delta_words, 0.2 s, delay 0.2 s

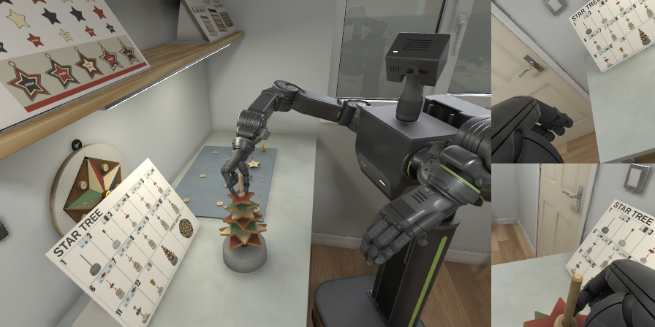R -35 462 658, 24 87 -43, -87 0 -49, 9, tips 13 25 105, 13 55 106, 6 37 53, -9 36 47, -18 35 43. L 223 359 345, 0 100 0, 99 0 15, 81, tips 13 10 103, 18 -89 104, 3 -90 105, -11 -90 102, -24 -88 86. Base. Camera 704, -2 49 87, 100 5 0

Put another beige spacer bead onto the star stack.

R up 17 away 6 open 8t500493500i500507500m500500502r500499501l500500500 L right 0 B500500500
